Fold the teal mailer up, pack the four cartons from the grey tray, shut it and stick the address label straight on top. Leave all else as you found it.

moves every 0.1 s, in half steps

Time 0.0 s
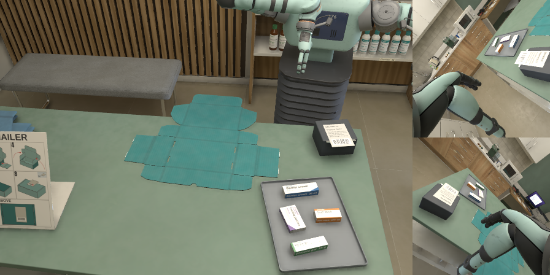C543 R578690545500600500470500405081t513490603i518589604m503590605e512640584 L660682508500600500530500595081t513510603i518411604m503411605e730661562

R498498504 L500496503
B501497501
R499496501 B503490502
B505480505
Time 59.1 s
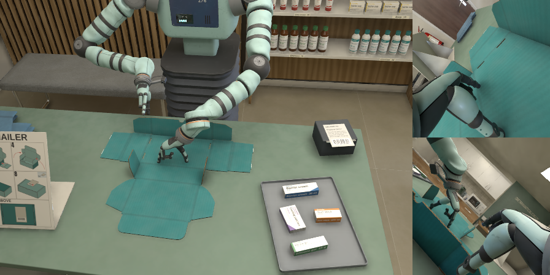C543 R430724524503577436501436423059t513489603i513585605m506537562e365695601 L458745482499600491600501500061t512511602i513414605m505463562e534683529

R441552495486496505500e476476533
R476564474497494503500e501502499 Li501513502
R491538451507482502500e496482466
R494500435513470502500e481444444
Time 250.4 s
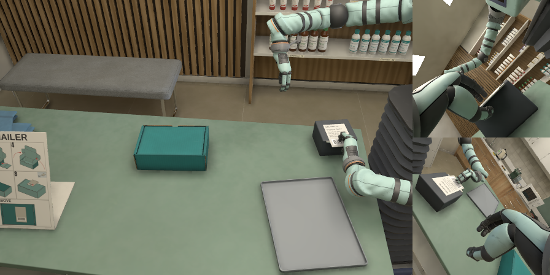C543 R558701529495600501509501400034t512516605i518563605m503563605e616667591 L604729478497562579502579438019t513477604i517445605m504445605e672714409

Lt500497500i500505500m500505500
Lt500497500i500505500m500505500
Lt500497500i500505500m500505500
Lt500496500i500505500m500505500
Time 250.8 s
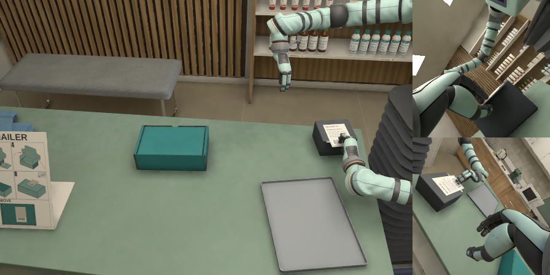C543 R558701529495600501509501400034t512516605i518563605m503563605e616667591 L604729478497562579502579438010t513474604i517451605m504451605e672714409

Lt500496500i500505500m500500499
Lt500496500i500500499m500500499
Lt500496500i500500499
Lt500496500
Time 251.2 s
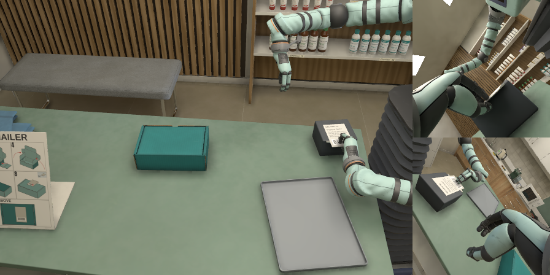C543 R558701529495600501509501400034t512516605i518563605m503563605e616667591 L604728478497562579502579438005t513469604i517452605m504452605e672714409

Lt500496500
Lt500495500
Lt500494498i500504499m500502500
Lt502480491i499513495m500507497
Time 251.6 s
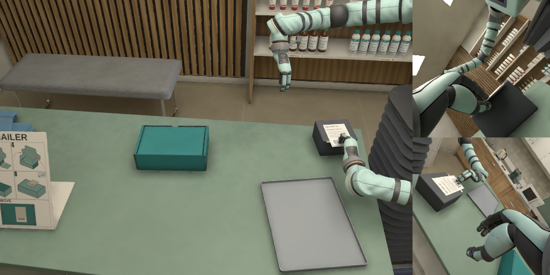C543 R558701529495600501509501400034t512516605i518563605m503563605e616667591 L604728478497561579502579439003t513467605i518452605m503451605e672714409

Lt504469482i499521489m500511494
L501496501t503474486i499518491
L501484504i499519490
L501468504m502511494
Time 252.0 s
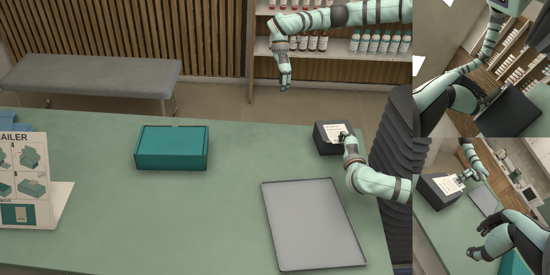C543 R558701530495600501509501400034t512516605i518563605m503563605e616667591 L604726479497561579501579439000t513462602i518454604m502454604e672714408

L501456507t504477487i499519490m502510495
L501448507t503476487i498520490
L502438509t503476486i498520489
L504430510
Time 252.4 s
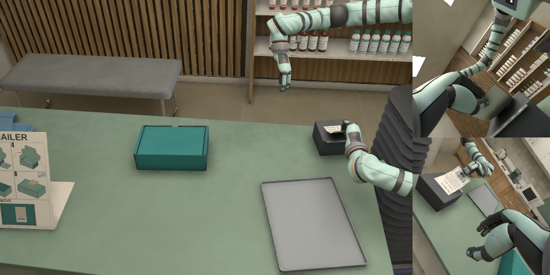C543 R558701529495600501509501400034t512516605i518563605m503563605e616667591 L604714481497562579502579438000t513461602i517454605m504454604e670712406

L503420500t504475485i499522488m500510495
L499414484500498500500
L491420473496484498500t504474483i499523486m500511494e495464456
L484434468490468495500
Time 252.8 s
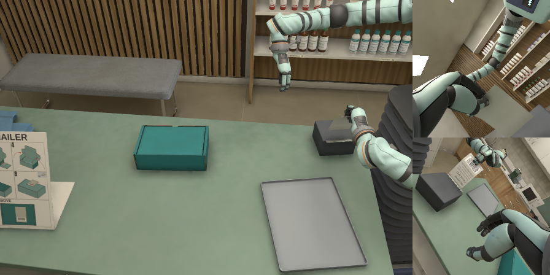C543 R558701530495600501509501400034t512516605i518563605m503563605e616667591 L603699477494564577505577437000t513461602i518455605m505454604e668706398

L477460472486454491500
L471482483483446491500
L468488486482444492500e507464463
L468490489483444494500e498470474
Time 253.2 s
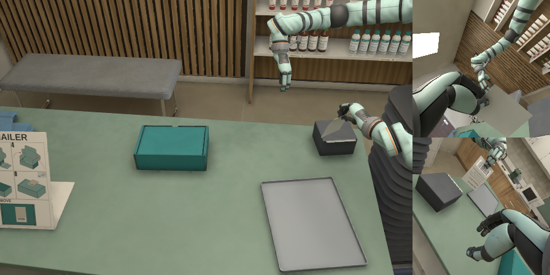C543 R558701529495600501509501400034t512516605i518563605m503563605e616667591 L595694472469575558539566436000t513461602i517455605m506454604e671697388

L469492499485444498500e494508508
L468494510487444501500t504475485e491558558
L465498530495440507500
L467504550502440514500
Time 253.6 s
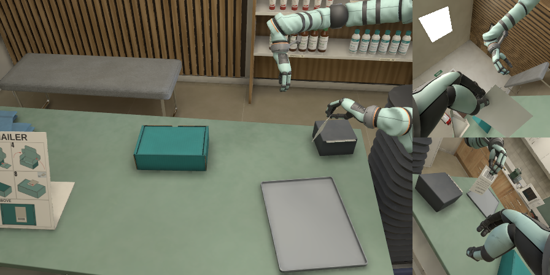C543 R558701529495600501509502400034t512516605i518563605m503563605e616667591 L586693475447577537562564454000t514461602i517455604m506454604e669707400

L469506564506442521500
L472508572508442523500e536576695
L474512575508442523500e533542674
L474512575508444523500e520516642
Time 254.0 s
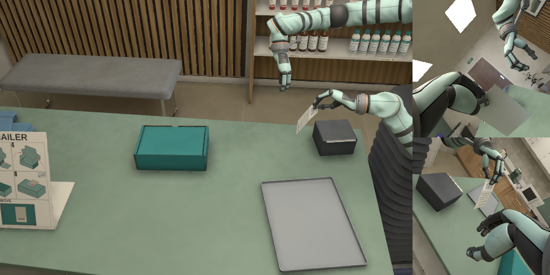C543 R558701530495600501509501400034t512516605i518563605m503563605e616667591 L578695489425564513563576486000t513461602i517455604m506454604e675724438

L476508568505452520500e503500612
L482504554505462517500m498512493e490490580
L492502532502478511500e490492542
Le495496515
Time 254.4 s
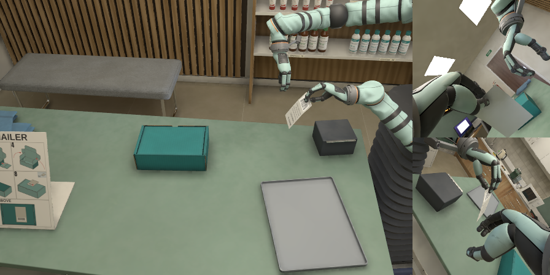C543 R558701530495600501509501400034t512516605i518563605m503563605e616667591 L574696498417556497556583502000t514461602i517455604m507454604e674723455

hold
L504498499
hold
B498494506
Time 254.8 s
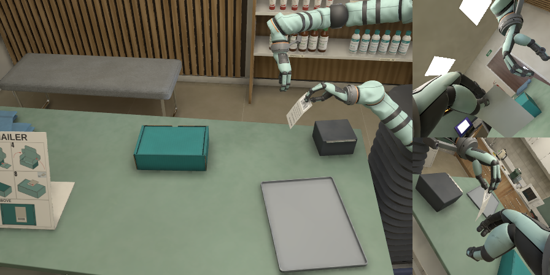C543 R558701529495600501509501400034t512516605i518563605m503563605e616667591 L575696498417556496556583502000t514461602i517455604m507454604e675723455

Lt505475485m497513492 B494485516
B490474526
B487464536
Lm500511494 B484455545
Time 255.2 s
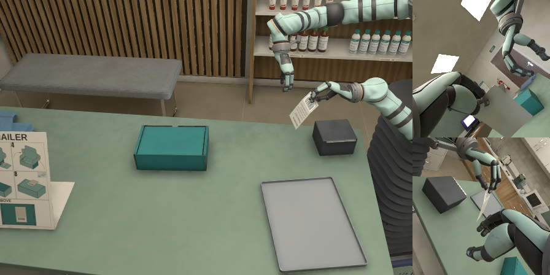C543 R560701529495600501518502402034t512516605i518563605m503563605e613667596 L580696500418556489555583507000t513461602i517455604m503455604e682723465

B482448552
B480444556
B479441559
B479439561
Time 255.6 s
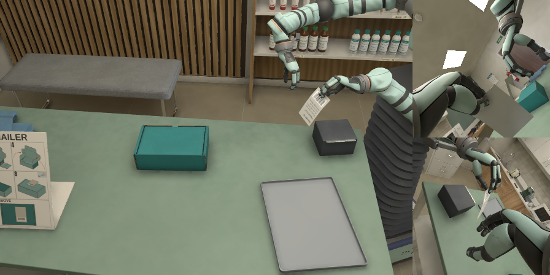C543 R565701531495600500535501406034t512516605i518563605m503563605e605667605 L589696506421556475553583517000t513461602i517455604m503455604e695723488

B480440560
B481444556
B483449550
B485456543
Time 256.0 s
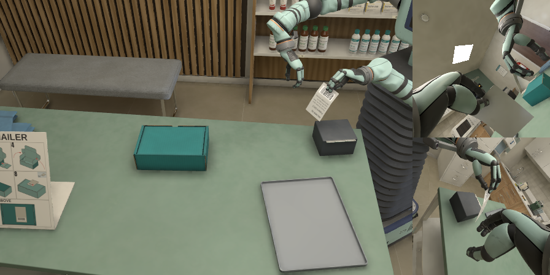C543 R568701535495600498550501413034t512516605i518563605m503563605e596667613 L596696513426556462550583525000t513461602i517455604m503455604e704723513

B487466535
B491476525
B495487513
Lt505476486i499523486 B499495504
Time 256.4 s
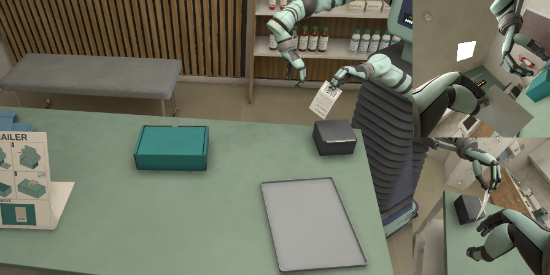C543 R569701535495600498555501417034t512516605i518563605m503563605e591667615 L599696516429556457548583528000t513461602i517455604m503455604e707723525

B501496502
B503493504
B506489507
B508484510
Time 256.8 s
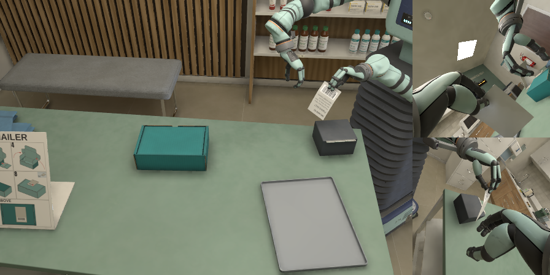C543 R567701534495600498557502418034t512516605i518563605m503563605e588667616 L597696515430556456547583530000t513461602i517455604m503455604e705723527

B509479512
B511475514
B513471517
B514467520
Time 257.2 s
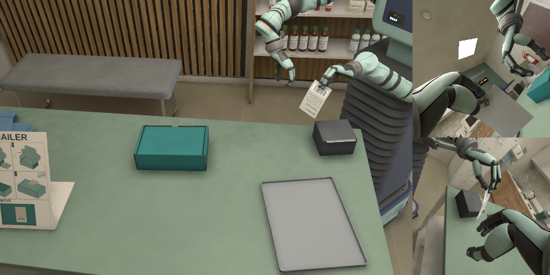C543 R560701535495600498560501420034t512516605i518563605m503563605e576667618 L590696518431556453546583531000t513461602i517455604m503455604e698723534

B516463522
B518460523
B520457525
B521453528
